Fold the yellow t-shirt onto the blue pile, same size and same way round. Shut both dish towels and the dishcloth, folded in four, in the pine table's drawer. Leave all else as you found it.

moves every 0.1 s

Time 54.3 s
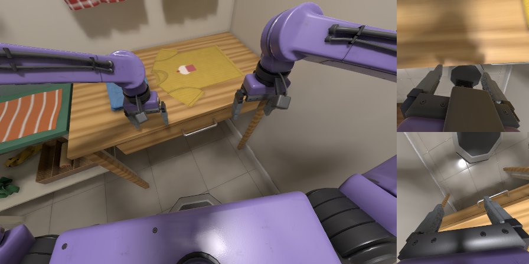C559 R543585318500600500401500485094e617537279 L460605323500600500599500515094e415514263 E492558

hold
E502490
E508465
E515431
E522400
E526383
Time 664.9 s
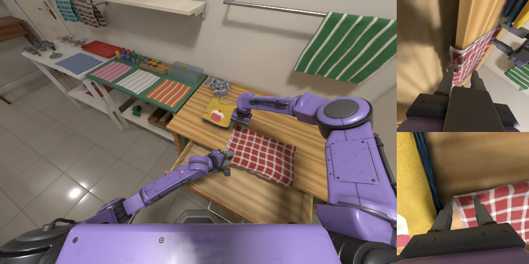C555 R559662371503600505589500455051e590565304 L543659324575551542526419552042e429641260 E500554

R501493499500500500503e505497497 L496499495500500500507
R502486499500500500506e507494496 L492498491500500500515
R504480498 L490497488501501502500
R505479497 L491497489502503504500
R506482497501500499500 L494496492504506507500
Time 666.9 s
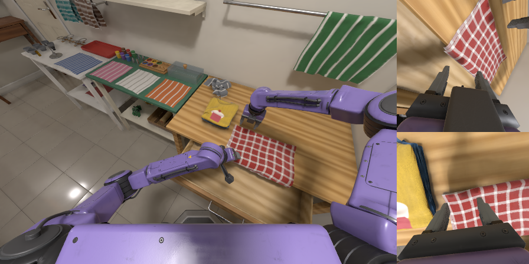C555 R570648366507599515590500455064e602552294 L542649318552579532583444502063e434630282 E500554

R508499495502500499500 L506489497506509512500e518490513
R506499496 L505491497505507509500e515493508
hold
L501498499501502503500
hold
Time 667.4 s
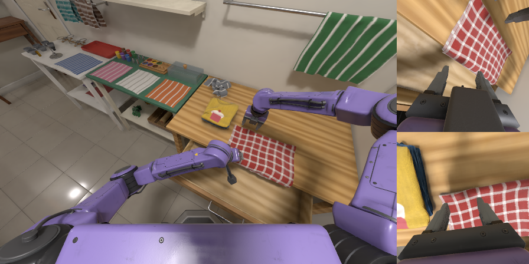C555 R572647365508598516590500455064e604551293 L543646317546582532588453492066e439627285 E500554

hold
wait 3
R499500500 L499500500
B500500498
R498500501 L498500500 B500500496
R497500501 L498500500500499500500 B501500494
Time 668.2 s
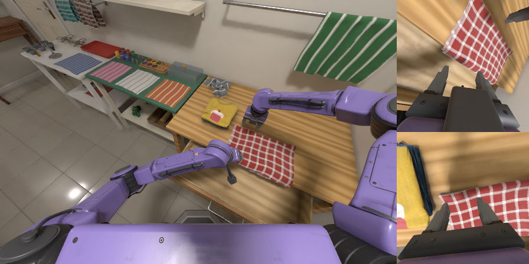C555 R572648365508598516590500456064e604551293 L543646317546583532588454492066e439627285 E500554

R496500501500499500500 L497500500 B501500492
R494500501e499503502 L496500500 B502500490
R492500502500498500500 L495500500500499500500 B502500488
R490500503500498500500 L493500501500498500500 B502500487
R487500504500497500500 L491500501500497500500 B501500485
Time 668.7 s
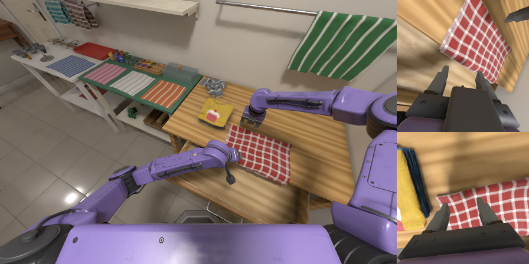C555 R570648365507598516590500457064e603552294 L541646317546583533588454494066e437627285 E500554

R485499504500497500500 L489500501500497500500 B502500483
R482499504500497500500 L488500501500496500500 B502500482
R480500505500496500500 L487500502500496500500 B503500481
R477500506500496500500 L485500502500496500500e490504495 B503500480
R476500506500495500500 L484500502500496500500 B503500478
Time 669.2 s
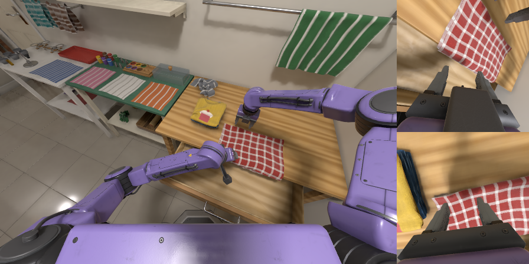C555 R562648367507598516592500462064e599552297 L536646318544583535588453498066e434627284 E500554

R474500506500495500500 L483500501500495500500 B503500477
R473500505500495500500 L482499501500494500500 B503500476
R471499506501495500500 L481500501500494500500 B503500476
R470500506500494500500 L480500502500494500500 B503500475
R469499506500494500500 L479500502500494500500e486502493 B504500475
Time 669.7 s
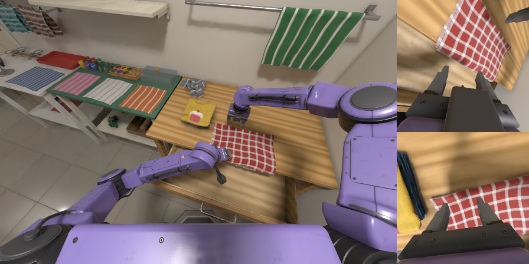C555 R551647370506598517595500468064e591553301 L529646318542582538588453505066e428628282 E500554

R468500505500494500500 L479500501500494500500e486503492 B504500474
R467500505500494500500 L479500501500494500500e485503491 B503500474
R466500504500494500500 L478500501500494501500 B503500474
R466499503501494500500 L478500499500494500500 B503500475
R465500503501493501500e481507507 L477500499500494500500 B503500475
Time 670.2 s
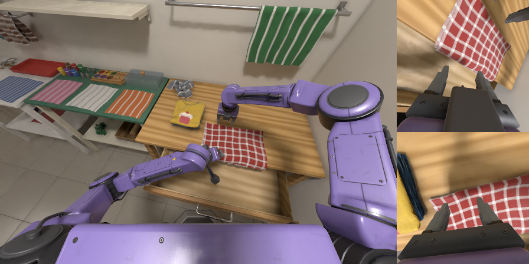C555 R538647372505598517597500476064e582555304 L520646319538582542588453513066e422629280 E500554

R466500503500493500500e480508507 L477500499500493500500 B503500476
R466500502500493500500e481509506 L478500499500493501500 B504500476
R467500502500494500500 L479501499500493501500 B503500477
R468500501500494500500 L480500499500494500500 B503500478
R468500500500494501500 L479500498500494500500 B503500480
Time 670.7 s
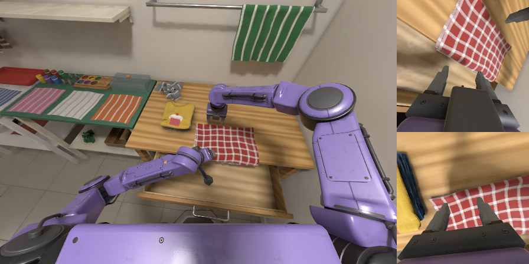C555 R524647372503598517599500486064e574558306 L511646318534583545586453521066e415629276 E500554

R469499500500495500500 L480499497500495500500e486500490 B503500481
R471500500500495500500 L481501498500495500500 B502500482
R473499500501495500500 L483500498500495500500 B502500483
R475500499501495500500 L484500498500495500500 B502500485
R477500499500496501500 L485500498500496500500 B502500487
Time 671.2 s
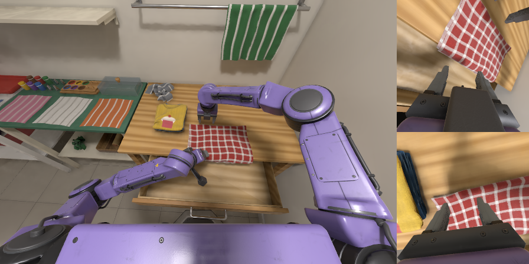C555 R513647372502598518600500493064e566560308 L504646317531582548584453527066e410628273 E500554

R478500499500496500500 L486501498500496500500 B501500489
R480500499500496500500 L488500498500496500500 B501500490
R483500499 L490500498 B501500492
R486500499500497500500 L491500498500497501500 B501500494
R488500500 L492500499 B501500496
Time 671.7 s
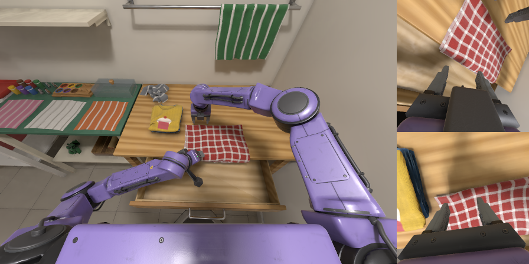C555 R505647372501598518600500498064e560562308 L499646317528582549583453531066e406627271 E500554

R490500499500498500500 L494500499500498500500
R492500499 L495500500
R494500500 L496500500500499500500
R495499500500499501500 L497500500
hold
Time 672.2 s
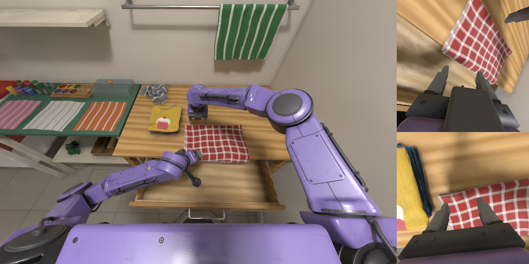C555 R502647372500598518600500500064e558563308 L497646316527582550582453532066e404627270 E500554

R499500500 L499500500
hold
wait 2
R504501500 L503500501499502502500
R509503500501500500500 L507499503497504505500
R515505500502500500500 L512499505495508508500
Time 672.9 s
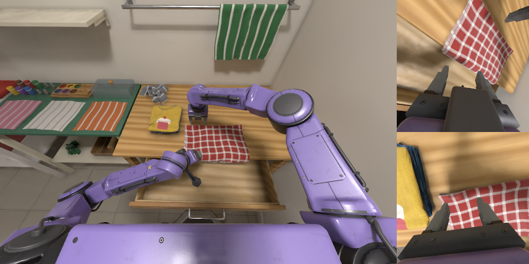C555 R502648372500598518600500500064e559563308 L497646317526583548584455532066e406627271 E500554

R520506500503500500500 L516498506494510511500
R522507500504500500500 L518498507493511513500
R523507500504500500500 L518497507493512513500e535496527
R523507500504500500500 L518497507492512513500e535494526
R523507500503500500500 L518496507492512513500e534492525
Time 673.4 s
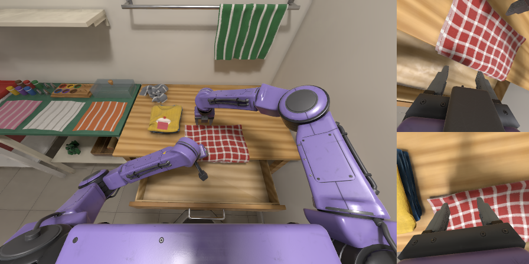C555 R511650372500597523600500500064e566560308 L504646319518591537594473522066e417625281 E500554

R523508500503500500500 L518496507492512513500
R524508501503500500500 L518496507493512513500
R524507501504500500500 L517496507493512513500
R523507500504500499500 L517496507493512513500
R519505500 L514497506494510511500
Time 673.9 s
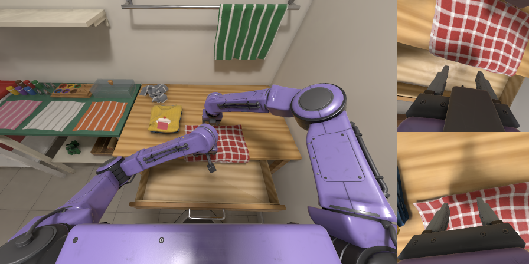C555 R520654372500596528600500500064e572558307 L511644322506597525599492507066e431619292 E500554

R514505500502500500500 L511497505495508508500
R508503500501500500500
R504501500
hold
hold
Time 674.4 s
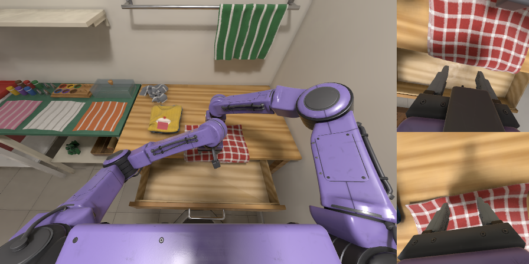C555 R524655372500596529600500500064e575557306 L514644324500598520600500500066e436616295 E500554

hold
R500505501e501506501
R500511501
R500517502
R499520503
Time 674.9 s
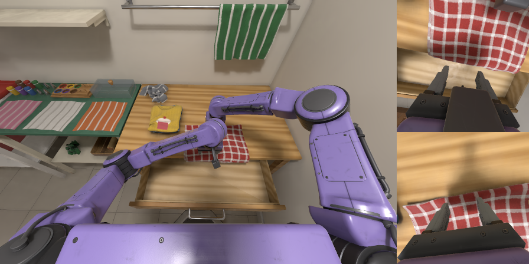C555 R524658373500596529600500500064e574560307 L514644324500598520600500500066e436616295 E500554

R499519502
R499517501
R500512501
R500510500
R500506500
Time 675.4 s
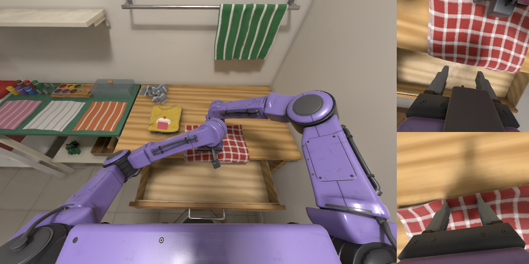C555 R524664373500596529600500500064e572564308 L514643324500598520600500500066e436616295 E500554

hold
hold
R500501500500500500494
hold
hold
hold
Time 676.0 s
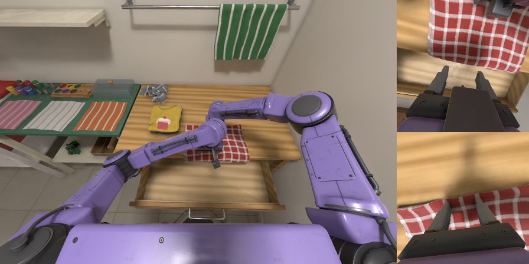C555 R524665373500596529600500500058e572564308 L514644324500598520600500500066e436616295 E500554

R500501500500500500492
hold
R500501500500500500493
hold
R500501500500500500493
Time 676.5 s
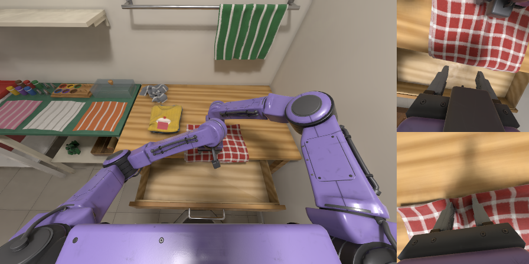C555 R524665373500596529600500500043e572564308 L514643324500598520600500500066e436616295 E500554

hold
R500501500500500500492
hold
R500501500500500500493
hold
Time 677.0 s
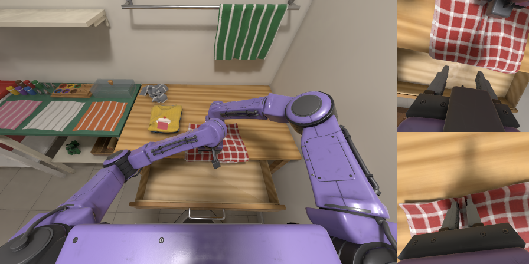C555 R524665373500596529600500500022e572564308 L514643324500598520600500500066e436616295 E500554

R500501500500500500493
hold
R500501500500500500493
hold
R500501500500500500494
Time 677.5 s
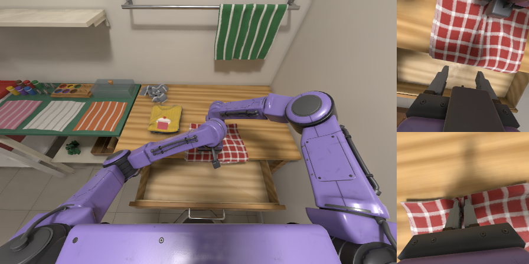C555 R524665373500596530600500500012e572564308 L514643324500598520600500500066e436616295 E500554

R500501500500500500494
R500501500500500500494
R500501500500500500494
R500501500500500500495
R500501500500500500495
R501501500500500500495
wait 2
R500498502 L503502501499500500500
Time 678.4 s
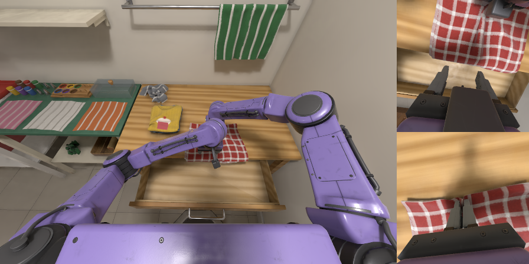C555 R524665373500595530600500501009e572564308 L514643324500598520600500500066e436616295 E500554

R500495504 L506503503
R500492507 L510505505498500500500
R500491510 L512506507498500500500
R500492512 L512506508497500500500
R500494513 L512506509
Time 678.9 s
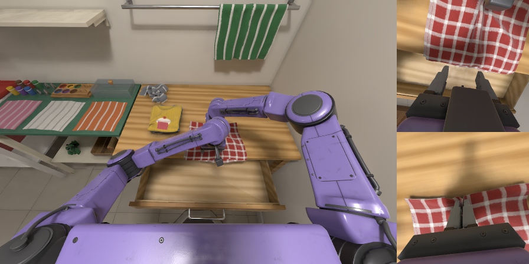C555 R524662376500596530600500500008e572564308 L517645326500598517600500500066e439616296 E500554

R500495515 L511506509498500500500
R500496516 L511507510498500500500
R500496517 L510506510498500500500
R500497518 L510506511498500500500
R500497520 L510505511e514501499
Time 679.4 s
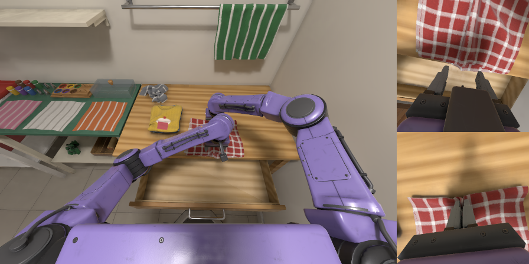C555 R524660382500596529600500500008e570567309 L522648330500599514600500500066e445615296 E500554

R500498520 L509505512498500500500e513501498
R500499518 L507505510
R500500514 L505504508
hold
hold
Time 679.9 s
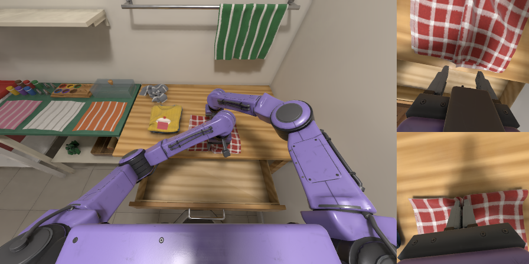C555 R524660389500596529600500501008e566572309 L524650334499599512600501500066e449615296 E500554

hold
hold
L498501504500500500497
L495502510500500500494
L491505516
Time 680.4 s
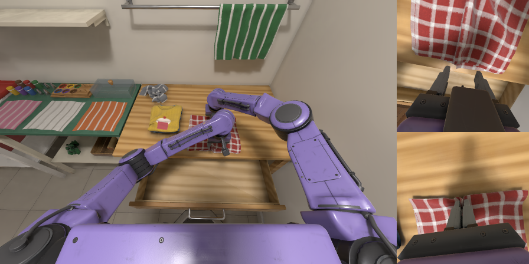C555 R524660389500596530600500500008e566572309 L524650335500599512600500500060e449614296 E500554

L490507519
L491511518e498502498
L494514516500500499497e501504497
L497519513e503505496
L499523511e503505496
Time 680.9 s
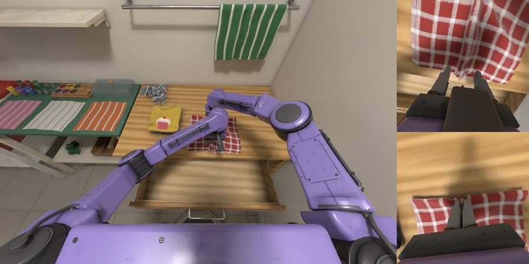C555 R524660389500596530600500500008e566573309 L521656342500599512600500500057e449615295 E500554

L500523508e503505497
L500521505e502505497
L500517503e501504497
L500514501e500504497
L500509500
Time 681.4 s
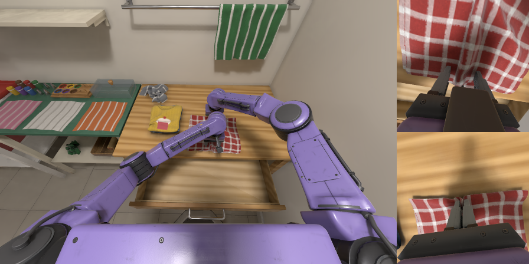C555 R524660389500596530600500500008e566573309 L521664344500599512600500501057e449617294 E500554

L500506500
hold
hold
L500500499500500500497
hold
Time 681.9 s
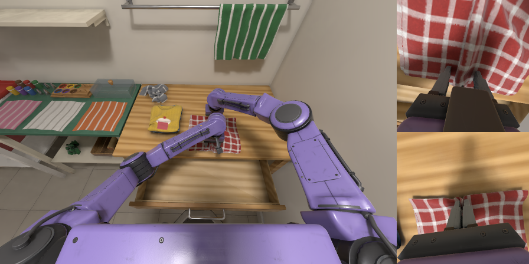C555 R524660389500596530600500500008e566573309 L521664344500599512600500500054e449617294 E500554

hold
L500500500
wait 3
L500500500500500500494
hold
hold
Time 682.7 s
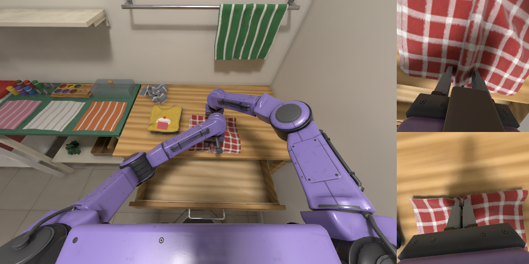C555 R524660389500596530600500500008e566573309 L521665344500599512600500500048e449617294 E500554

hold
L500500500500500500492
hold
hold
hold
L500499500500500500492
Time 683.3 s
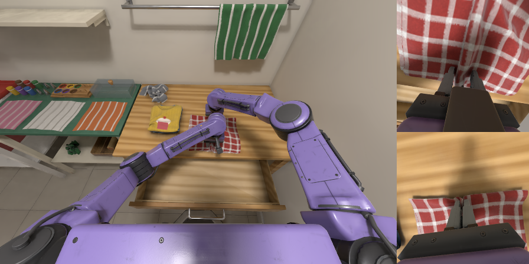C555 R524660389500596530600500500008e566573309 L521665344500599512600500500040e449617294 E500554

hold
hold
L500500499
L500500499500500500492
hold
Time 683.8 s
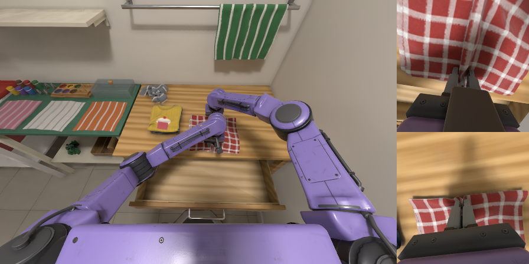C555 R524660389500596530600500500008e566573309 L521664344500599512600500500024e449617294 E500554

hold
hold
L500500500500500500492
hold
hold
hold
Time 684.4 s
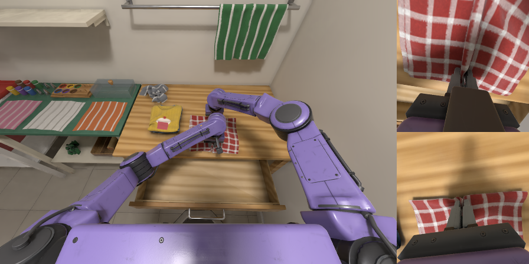C555 R524660389500596530600500500008e566573309 L521664344500599512600500500016e449617294 E500554

L500500500500500500493
hold
hold
hold
L499501500500500500495
